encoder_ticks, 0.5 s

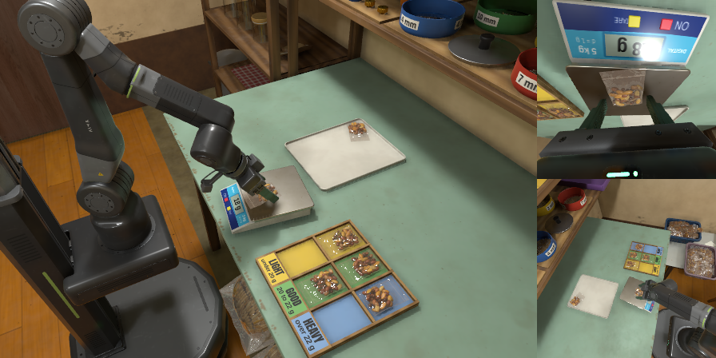R joints 25 13 110 30 29 -48, 435 -182 60, 55 0 -83, -1 100 0, 70. Torso joints 302. Base. Camera 161 -865 781, 28 68 -68, 90 -42 -5
2338,2198,3300,2388,2380,1496,70,302,0,0,2048

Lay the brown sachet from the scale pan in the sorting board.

2337,2198,3301,2387,2379,1498,58,302,0,0,2048
